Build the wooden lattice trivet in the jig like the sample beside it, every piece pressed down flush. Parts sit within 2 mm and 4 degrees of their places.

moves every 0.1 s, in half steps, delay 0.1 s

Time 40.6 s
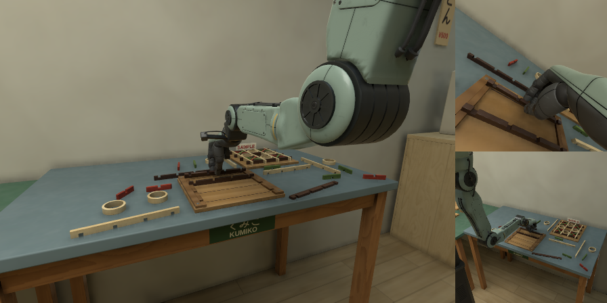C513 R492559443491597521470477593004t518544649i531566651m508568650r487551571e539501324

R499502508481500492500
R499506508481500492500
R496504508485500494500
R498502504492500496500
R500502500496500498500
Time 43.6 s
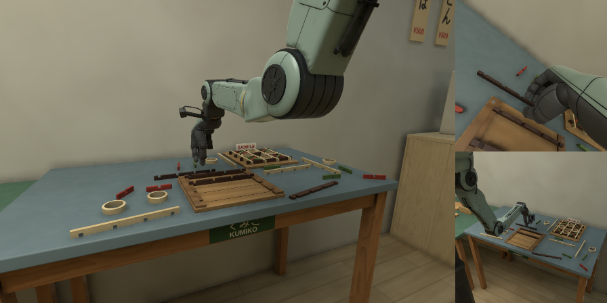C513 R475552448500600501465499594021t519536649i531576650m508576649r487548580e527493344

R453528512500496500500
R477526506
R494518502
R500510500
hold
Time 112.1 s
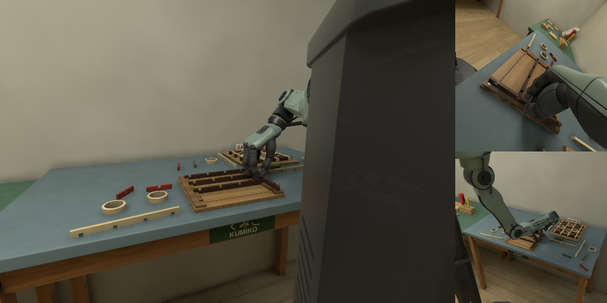C513 R528559432500600500407500463004t519546648i531569650m508569650r487548576e554495363

R500480500r500500497
R499468498r500501497
R499460498
R500458500
R500462500
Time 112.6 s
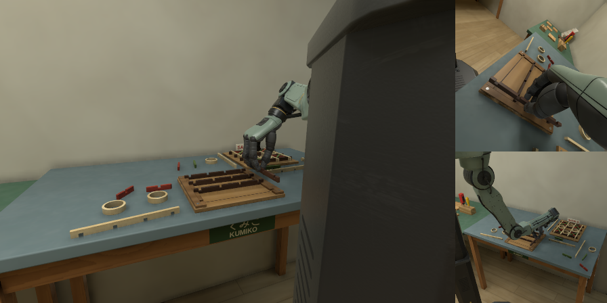C513 R528551432500600501407500463004t520546649i531569650m508569650r487549572e554495362

R500476500
R500490500
hold
hold
hold
B496500500
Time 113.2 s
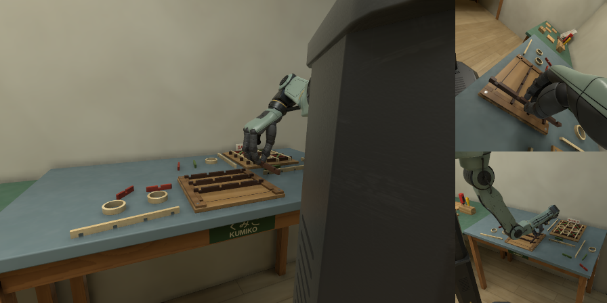C513 R528547432500600500407500463004t520546649i531569650m508569650r487549572e554495362

B485500500
B471500500
B462500500
R498494491 B461500500
Rt500505498i499497499m500496498r500501499 B467500500
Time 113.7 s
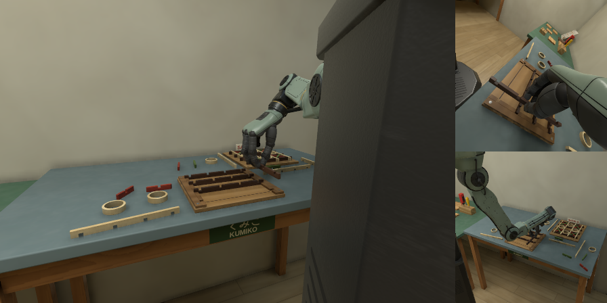C513 R526547422500600500407500463004t520546649i531569650m508569650r487549572e552495352

B481500500
hold
R503504510497500500500
hold
hold
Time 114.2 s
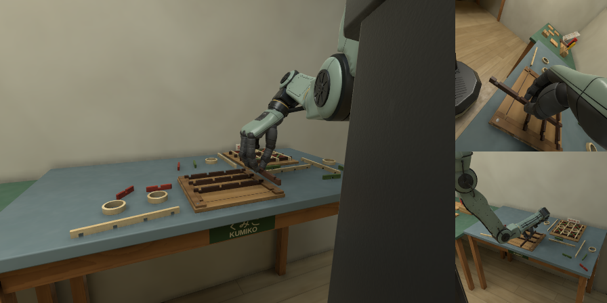C513 R525547413500600500407500463004t520545649i530569650m509569650r487550571e550495343

hold
hold
hold
hold
R499500498500504500500
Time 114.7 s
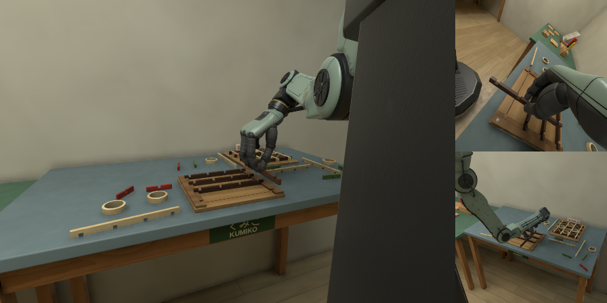C513 R525546412500600500407500463004t520545649i530569650m509569650r487550571e550495343

R496500495500508500500
R494502492502520499500
R490502490503534497500
R484504487502546496500
R480506485502554496500
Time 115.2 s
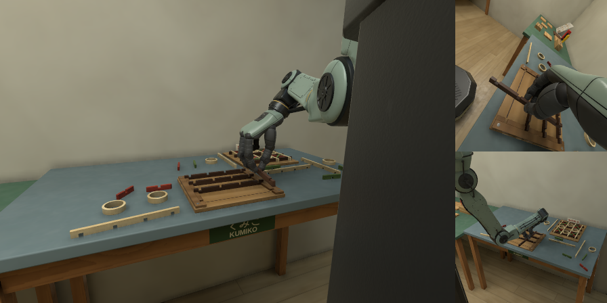C513 R523547411501600501402501478004t520545649i530569650m509569650r487550571e550497337

R479506483502558496500
R479506483502558496500
R479506483502558496500
R479506483502558496500
R479506483502558496500
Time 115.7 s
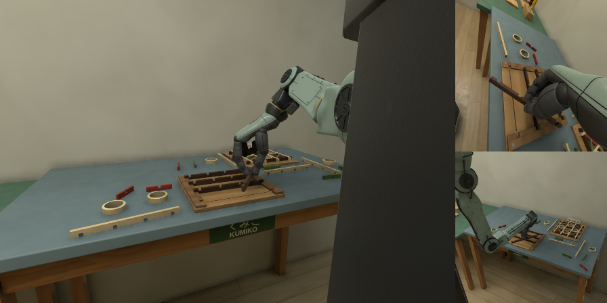C513 R518549407506600499405506532004t520545649i530569650m509569650r487550571e549502318

R479506483500558497500
R480506485499556496500
R482508487499554496500
R483510485497554497500
R483512485497550497500
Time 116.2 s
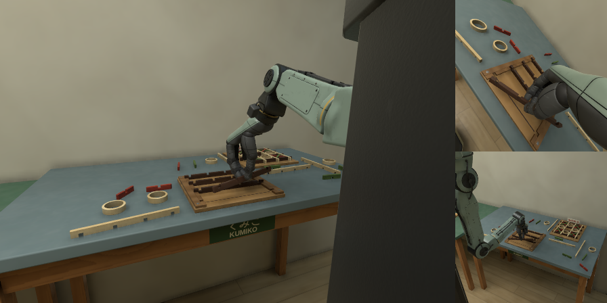C513 R513550403509599495436510576004t520545649i530569650m509569650r487550571e549503303

R487516490499538498500
R491520495500526500500
R495520497500514500500
R497516497
R500508500
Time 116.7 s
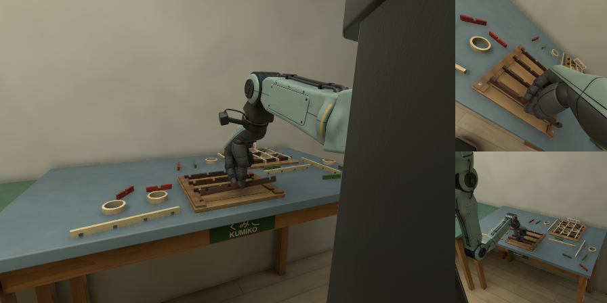C513 R510555400508599491463512592004t520545649i530569650m509569650r487550571e551503299

hold
hold
R500506500494498499500
R501512502492496499500
R501512502
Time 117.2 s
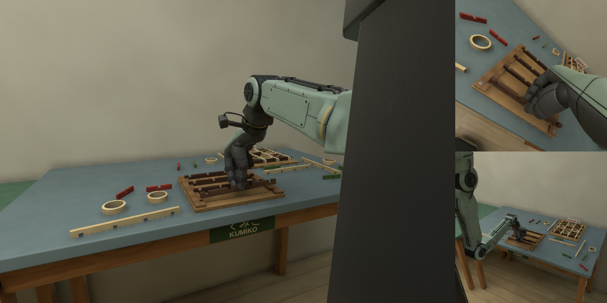C513 R510556400508599489463513592004t520545649i530569650m509569650r487550571e551503300

R500510500498498501500
R496506498498500501500
R495504497498500501500
R496504498498500504500
R498504501498500507500
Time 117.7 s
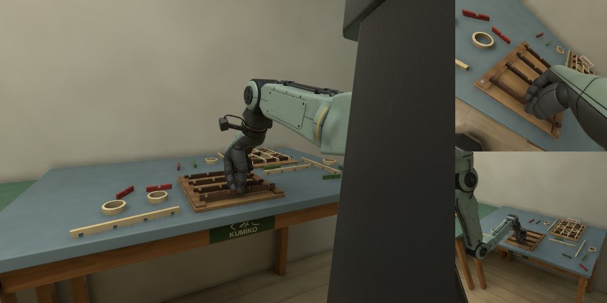C513 R509559399508599486461516591004t520545649i530569650m509569650r487550571e550503301

R498502504
R498504504501500502500t502505499m499497499
R500504503507500502500
R501502502512500506500
R503502497518500506500
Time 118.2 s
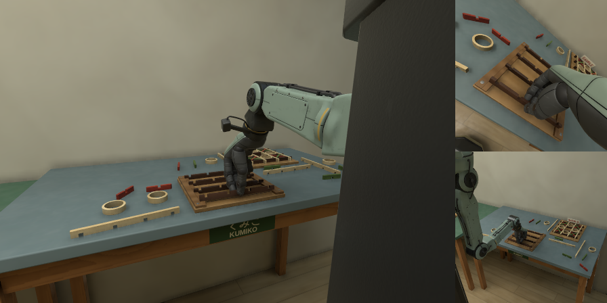C513 R509560400504599487461513591005t519545649i530569649m508568650r487550571e550503301

R505504493521500507500
R504506492519500508500
R502506493516500507500
R502504496
hold
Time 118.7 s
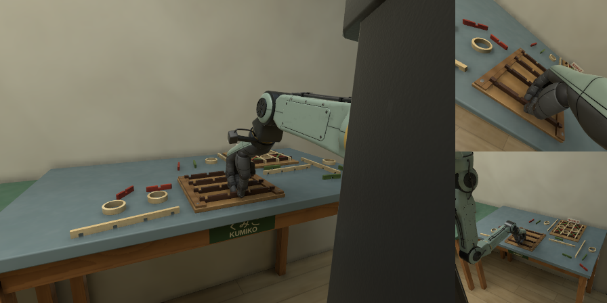C513 R509561400497600504460496592004t520544649i530568649m508568649r487550571e554502290

hold
Rt501505499i500499500m500499499
R500504500t500502500m500499500
Rt500499500i500501500m500501500
R500500500
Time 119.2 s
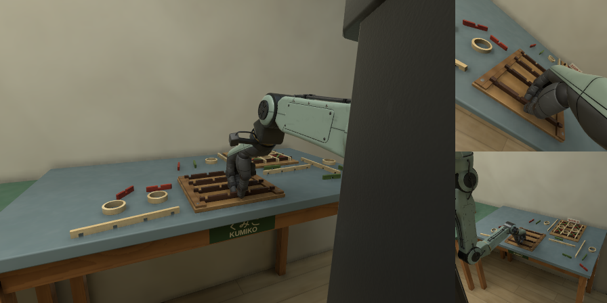C513 R510561399497600505460495592005t520545649i530569650m508568650r487550571e554502289

Rt500499500i500501500m500501500
R500498500t500499500i500501500m500501500
Rt500497500i500503500m500503500
Rt500493500i500505500m500505500r500499503
Rt500495499r500498506
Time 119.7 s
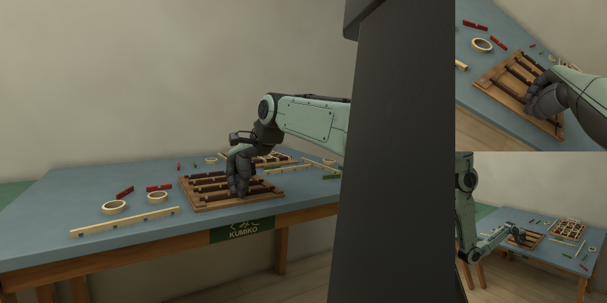C513 R510561399497600504460495592011t520542649i530572650m508571650r487550571e554502289

Rr500499506
R500498500i500500501r500499505
R500490500t500498500i500501500m500502500r500500503
R500480500r500500502
R500470500
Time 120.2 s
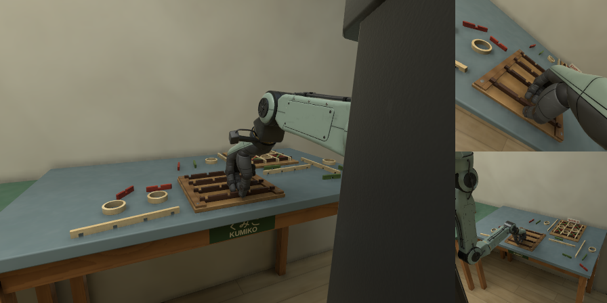C513 R510559399497600504460495592019t520537648i530575650m508575650r487548579e554502289

R499462498r500500501
R488460494
R473466489
R448478477499498498500
R424492466499496498500
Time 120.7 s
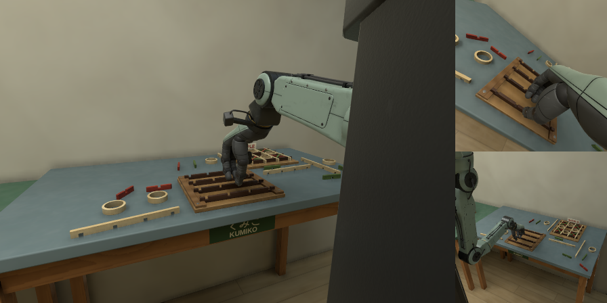C513 R505550397497600504460495592021t520536648i530576650m508576650r487549580e554502289

R409498457497496500500
R401500454497494500500
R398500453497494500500
R397500452497496500500
R393500450497494500500
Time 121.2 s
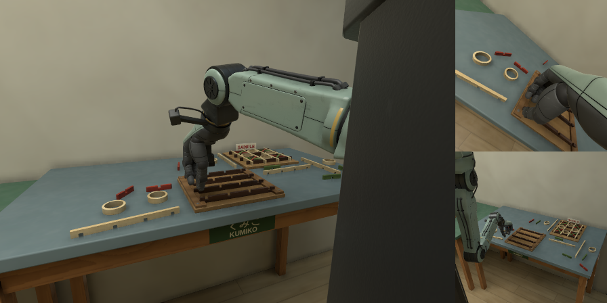C513 R480549385499600503456497590021t520536648i530576650m508576650r487549580e556503295

R390502450497494500500
R394508452496494501500
R401518454496494501500
R422528463497496500500
R447534476
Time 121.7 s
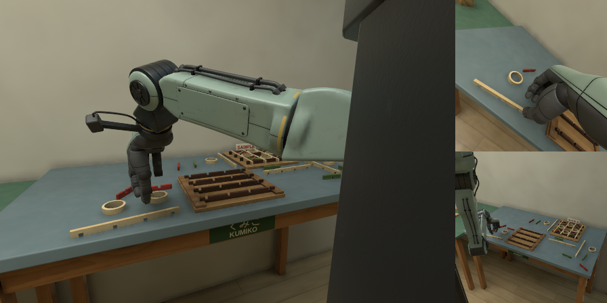C513 R452552371500600501452499588021t520536648i530576650m508576650r487549580e546503305

R472530487498498501500
R491524495
R500514500
hold
hold
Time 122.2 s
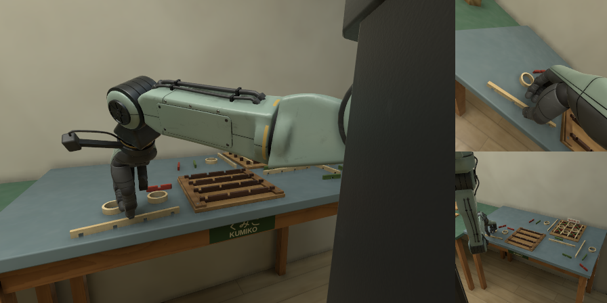C513 R446558368500600500451500587021t520536648i530576650m508576650r487549580e542503306

R500500500
hold
R500508500t500504500i500497500m500496500
R500520500i500496500m500495500
R500524500t500504500i500496500
R500520500t500504500i500496500m500495500
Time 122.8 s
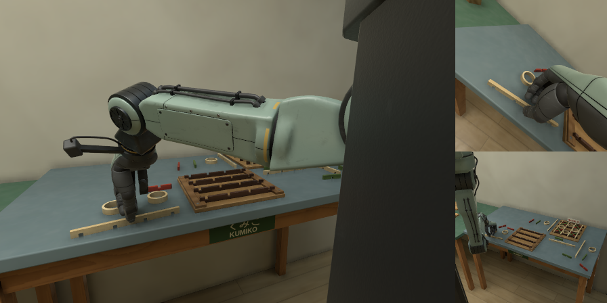C513 R446561368500600500451500587014t520539648i530573650m508572650r487549580e542503306

R501512502t500504500i500496500m500495500
Rt500504500i500496500m500495500
R500500500t500504500i500496500m500495500
Rt500499500i500495500m500500499
Rt500502499i500500499m500499499
